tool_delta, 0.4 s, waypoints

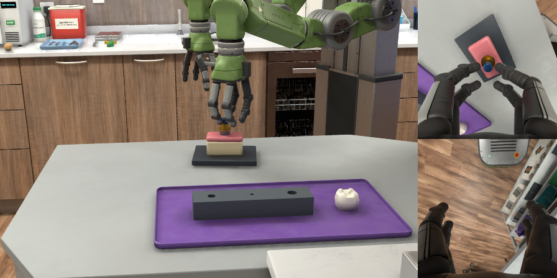R -29 341 1612, 0 100 0, 46 0 -89, 126, tips 18 -74 147, 18 74 147, -18 74 147, -18 -74 147. L 47 344 1212, 0 100 0, 57 0 82, 23, tips 18 19 147, 18 -19 146, -18 -19 146, -18 19 146. Base. Camera 449, 0 31 95, 100 1 0

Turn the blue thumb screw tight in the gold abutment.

R500500500500500500500 L505514500500500406501t500499500i500500500m500500500r500500500 B500500500
